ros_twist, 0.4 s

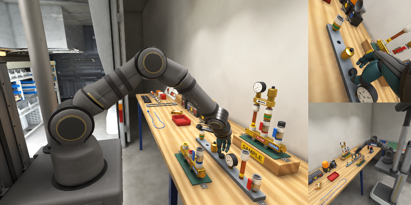R 607 103 53, 0 0 -100, 86 50 0, 34, tips 13 17 104, 20 64 105, 5 64 105. Base. Camera 195 -430 447, 19 94 -27, 98 -20 -1

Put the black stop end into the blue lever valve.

twist: {linear: {x: -0.001, y: 0.000, z: -0.025}, angular: {x: 0.01, y: -0.01, z: 0.00}}
gripper: {position: 0.024}
thumb: {thumb_x: 0.000, thumb_y: 0.007, thumb_z: 0.001}
index: {index_x: 0.000, index_y: -0.017, index_z: 0.001}
middle: {middle_x: 0.000, middle_y: -0.017, middle_z: 0.001}
cmd_vel: {linear: {x: 0.000, y: 0.000}, angular: {z: 0.000}}
